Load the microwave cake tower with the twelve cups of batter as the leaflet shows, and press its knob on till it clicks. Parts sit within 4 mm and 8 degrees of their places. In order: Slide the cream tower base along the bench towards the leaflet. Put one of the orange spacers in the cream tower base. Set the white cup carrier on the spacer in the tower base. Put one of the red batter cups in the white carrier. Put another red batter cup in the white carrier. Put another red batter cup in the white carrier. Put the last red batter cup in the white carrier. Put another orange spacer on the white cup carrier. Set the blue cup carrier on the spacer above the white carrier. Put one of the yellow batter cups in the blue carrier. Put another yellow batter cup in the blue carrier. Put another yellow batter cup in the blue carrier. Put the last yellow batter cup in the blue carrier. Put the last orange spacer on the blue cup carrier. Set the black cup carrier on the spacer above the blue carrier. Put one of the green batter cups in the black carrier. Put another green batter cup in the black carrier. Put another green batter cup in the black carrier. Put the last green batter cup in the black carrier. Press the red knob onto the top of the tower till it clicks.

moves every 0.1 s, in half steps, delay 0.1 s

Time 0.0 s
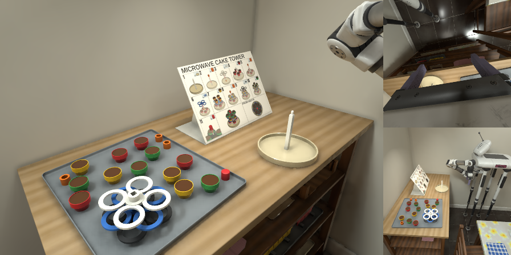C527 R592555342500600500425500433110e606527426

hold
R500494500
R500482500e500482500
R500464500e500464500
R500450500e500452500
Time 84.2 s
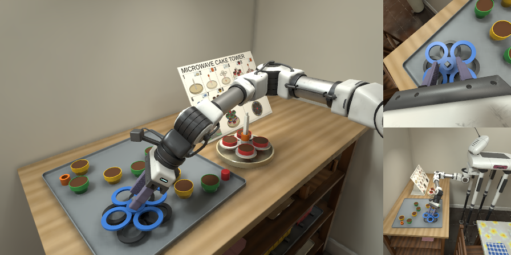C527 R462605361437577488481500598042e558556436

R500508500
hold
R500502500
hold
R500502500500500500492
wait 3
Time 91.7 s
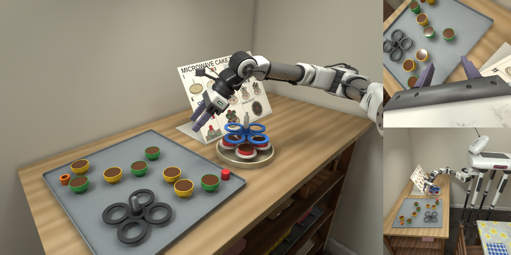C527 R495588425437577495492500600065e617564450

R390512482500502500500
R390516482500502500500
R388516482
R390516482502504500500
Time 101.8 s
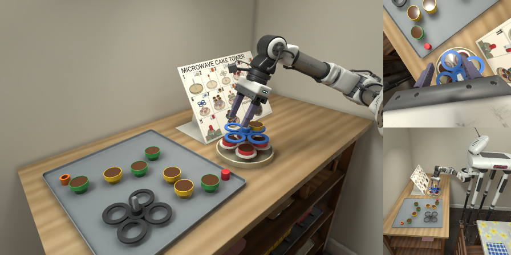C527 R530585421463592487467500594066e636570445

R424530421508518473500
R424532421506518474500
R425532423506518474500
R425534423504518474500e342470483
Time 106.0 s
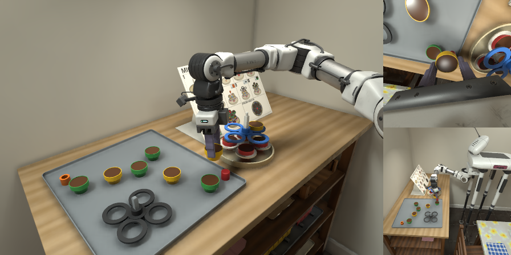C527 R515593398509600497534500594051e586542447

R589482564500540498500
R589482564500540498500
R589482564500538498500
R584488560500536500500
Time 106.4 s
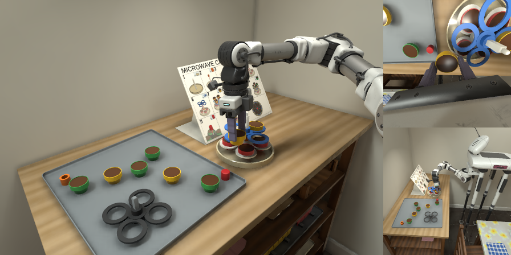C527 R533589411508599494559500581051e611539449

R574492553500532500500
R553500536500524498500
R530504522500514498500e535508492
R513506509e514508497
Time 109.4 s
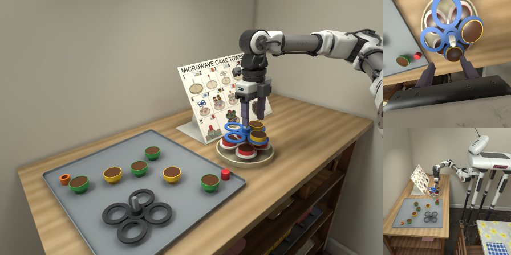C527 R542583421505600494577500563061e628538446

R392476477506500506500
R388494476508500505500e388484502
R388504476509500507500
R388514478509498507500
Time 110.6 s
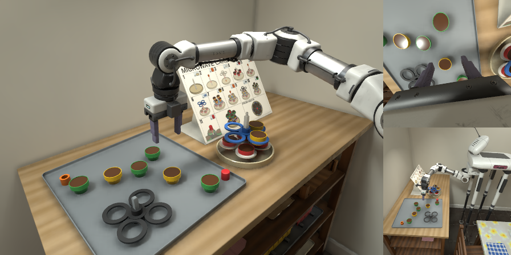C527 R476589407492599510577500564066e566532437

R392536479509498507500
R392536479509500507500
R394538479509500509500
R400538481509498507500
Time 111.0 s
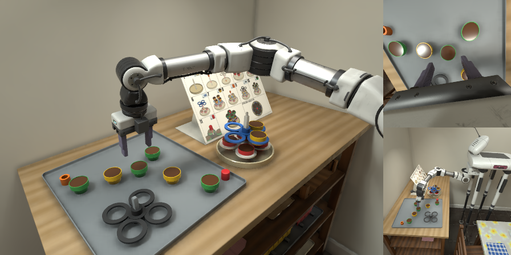C527 R454595402488598515576500565066e548537426

R411536484509498507500
R437530490
R464520495504500504500
R484512501
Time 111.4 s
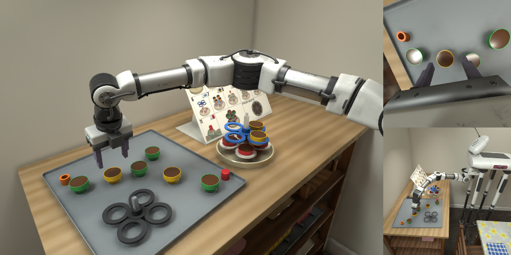C527 R438601398484597519576500565066e535542413

R494508500
R498504502
hold
hold
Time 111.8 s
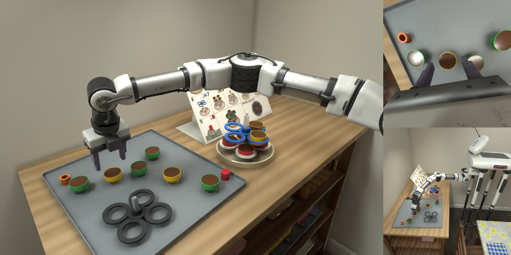C527 R437603398484597520576500565066e534543411

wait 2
R500510498
R500522498
R500534496
R500538498
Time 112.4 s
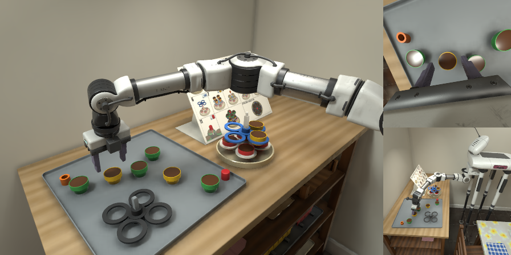C527 R437605398483597520576500565066e533544411

R500536498
R500528500500500500481
R500516500
R500508500
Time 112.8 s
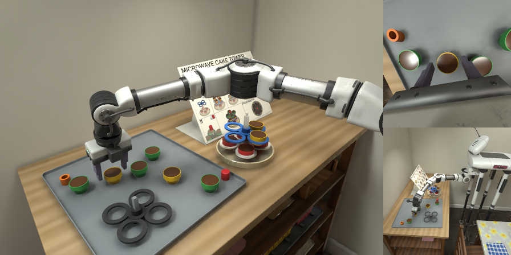C527 R437612398484597520576500565066e533548411

hold
hold
hold
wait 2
R502488500
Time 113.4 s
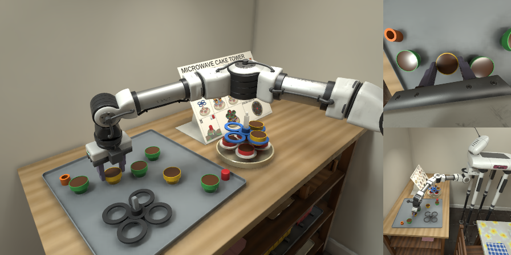C527 R437613398483597520576500565051e533548411

R504472502
R517446509
R533428518
R558424528
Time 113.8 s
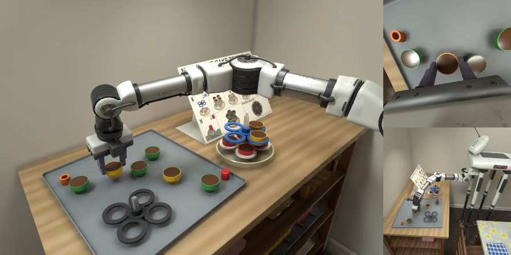C527 R439605399483597520576500565051e534545412

R575434535
R589450542500502500500e577468571
R595460546
R600470547
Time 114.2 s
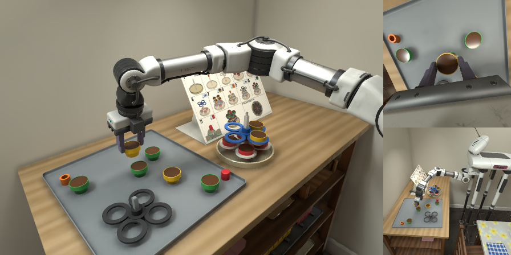C527 R454593406483596520576500565051e547536425

R601476547
R601482547498502498500
R603488547
R603492547
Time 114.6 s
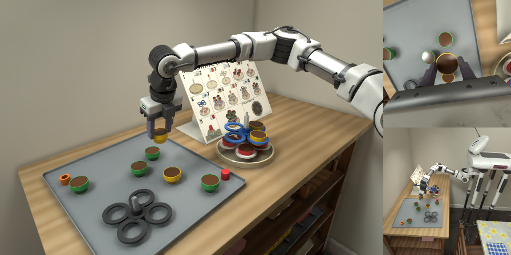C527 R475588416483596520577500564051e566532437

R604494549
R602494549
R604496549
R603496547500502500500
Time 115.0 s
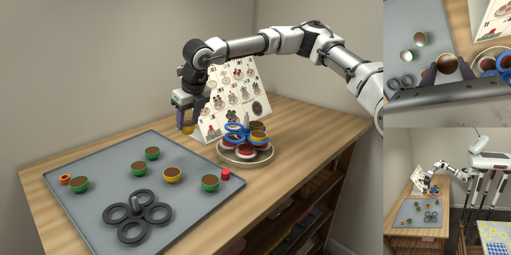C527 R496587426483597520577500564051e587530445

R603496547
R602498549e613510504
R602500549
R597502545
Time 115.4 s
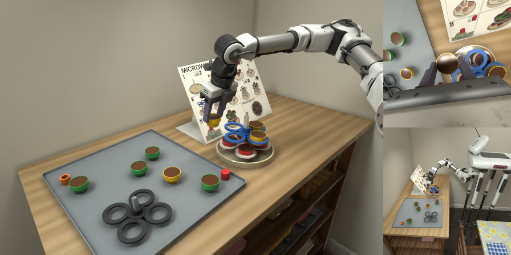C527 R516587435483596520577500563051e611530447

R587504540500502498500
R560506528
R533508516
R515506507
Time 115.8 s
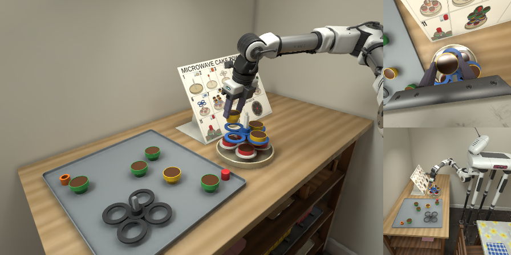C527 R532588442484597520578500563051e630532445

R508504503
hold
R502500502
hold
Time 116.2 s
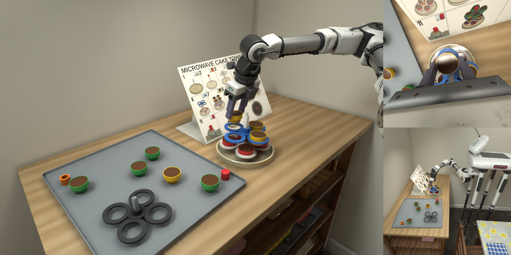C527 R533588443484597520578500563051e632532444

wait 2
R500508500
R500518500
R500528500
R498530500
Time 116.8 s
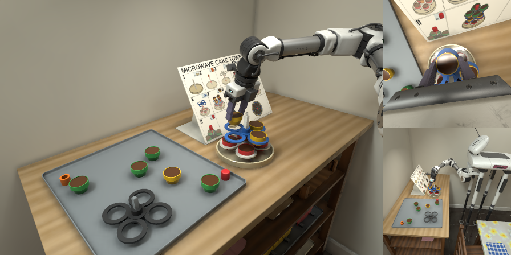C527 R533591443484597520578499563051e632533445

R498530500
R500528500500500502500
R502522500
R500516500500500500510
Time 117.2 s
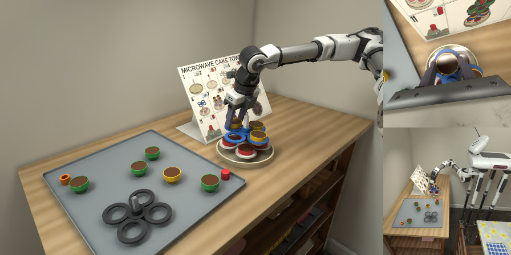C527 R533597443484597520578500563051e632536445

R500508500
hold
hold
hold
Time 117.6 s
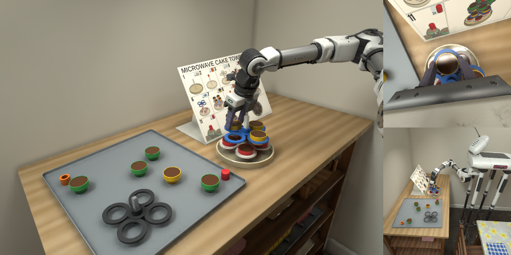C527 R533598444484597520578500563059e632537445

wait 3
R498488500
R496472498
R487448489500496500500
R474432478500490500500
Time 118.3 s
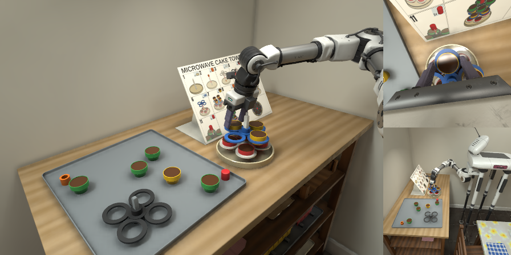C527 R533596443484597520578500563061e632536445

R451438457500480500500
R432460439500472500505
R419488427500468500500
R417506426500466500500
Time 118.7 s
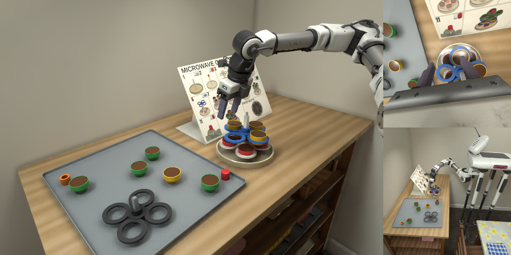C527 R524584435481597518569500572061e623530446

R419520425500466500500e407518510
R419530427500468500500e406522506
R419536427498468500500
R421536427500468502500
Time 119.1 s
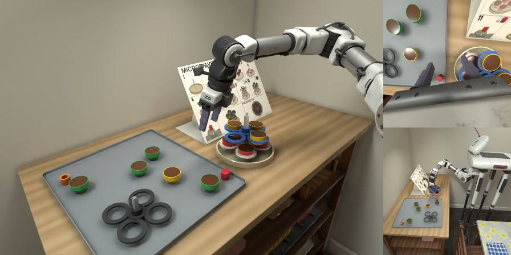C527 R508587420478597513551500586066e604532448

R423538427500468502500
R423540429500468502500
R427540435500470500500
R436538442500474500500
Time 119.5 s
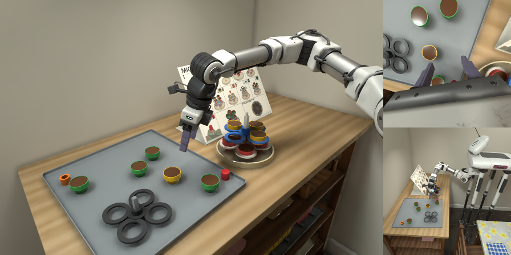C527 R492595406475597508530500595066e585537446

R457530459500482500500
R476520478500490502500
R491512493
R496506496
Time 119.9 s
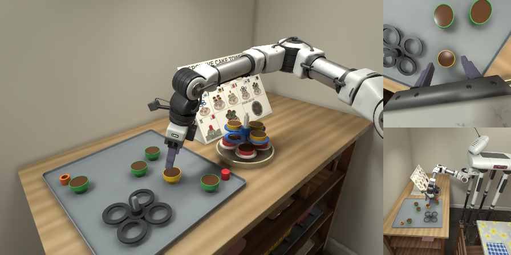C527 R482601397475597505517500599066e573540443

R498502498
hold
R500500500
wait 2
R500512500
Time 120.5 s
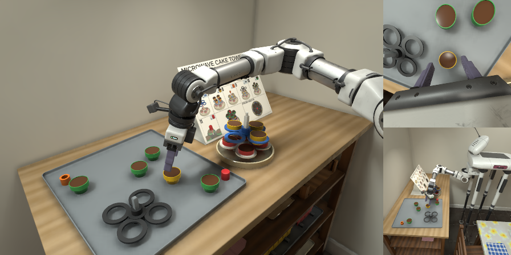C527 R481602396474596504516500599066e573541442

R500526498
R500538498
R498542498500498500500
R498536500
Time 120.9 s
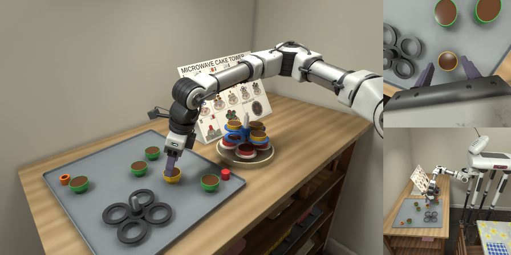C527 R481608396474597504516500599066e572543442

R500528500500500500481
R502518500
hold
R500502500
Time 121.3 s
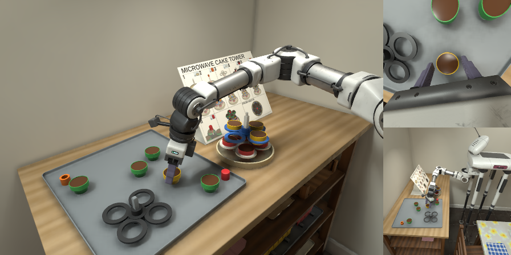C527 R481613396474597504516500599066e572546443

hold
hold
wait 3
R502488504500498500500
R511472507500496500500
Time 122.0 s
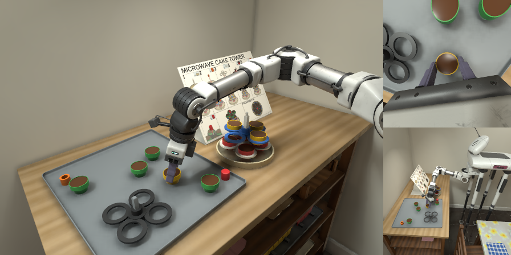C527 R481613396474597504516500599051e572546443

R533450520500490500500
R558440532500484500500
R579440547500480500500
R590446552500476498500e614490526
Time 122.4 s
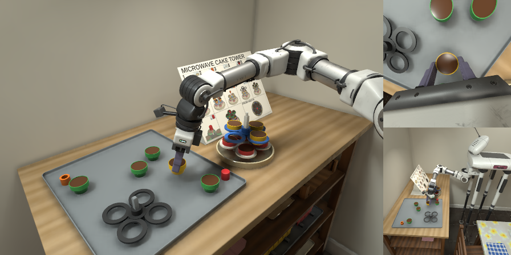C527 R487605400474596503509500600051e580542445

R596454555500474498500
R598460555498472498500
R600462557500472500500
R600464557500472500500
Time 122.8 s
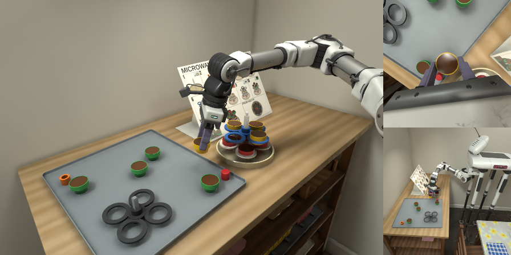C527 R506595410474597498492500600051e604540449

R596470555500472498500
R588476550500474498500
R565488536500482498500
R540498521500490500500
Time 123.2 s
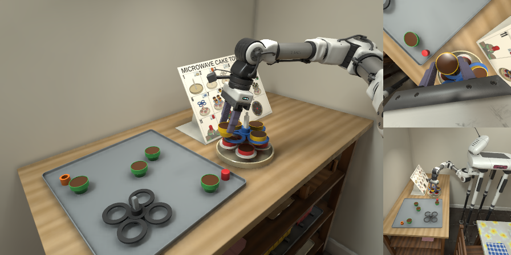C527 R526588422475597493473500596051e627542447

R519504511
R508502505500498498500
hold
R500500502
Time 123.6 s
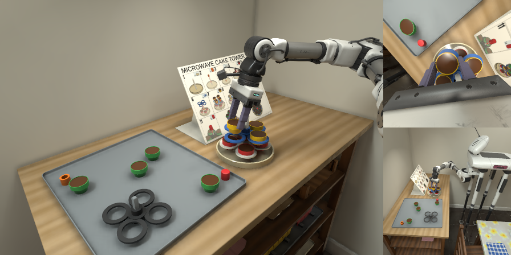C527 R531588425475597492468500595051e634544446

hold
hold
hold
R500510500
R500520500
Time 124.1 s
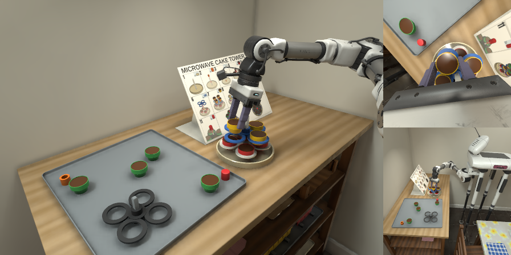C527 R531588425476597492468500595051e633544446

R500528500
R500530500
R500532500
R500530500500498502500
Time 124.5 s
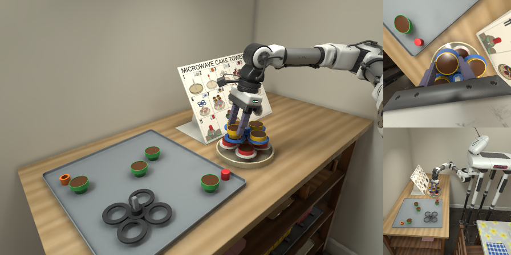C527 R531594425476597492468500595051e634546446

R500522500
R500516500500500500510
hold
hold
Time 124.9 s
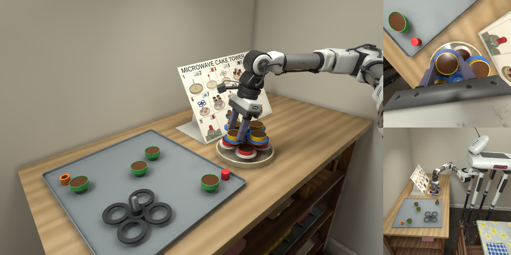C527 R531598425476597492468500595051e634549446

hold
hold
hold
R496486498
R488472497498502502500
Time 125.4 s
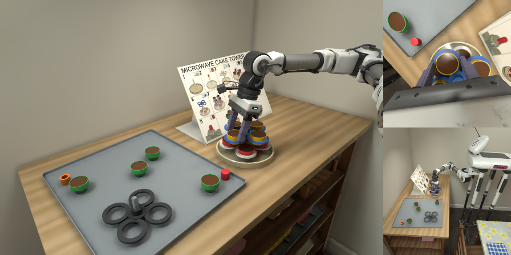C527 R531599425476597492468500595061e634549446

R457462491498504504500
R427460485498508506481
R400468479499510508500e411488518
R388480476497512510500
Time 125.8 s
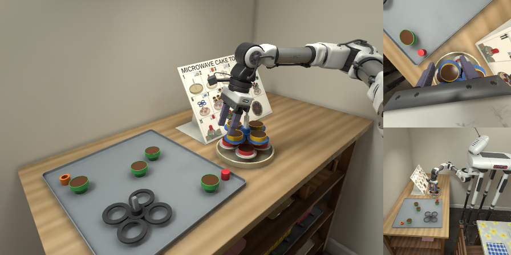C527 R521591423472596492471500596061e627545448

R382494472497512512500
R380500474499512512500
R380506474499514512500
R382508474499514512500
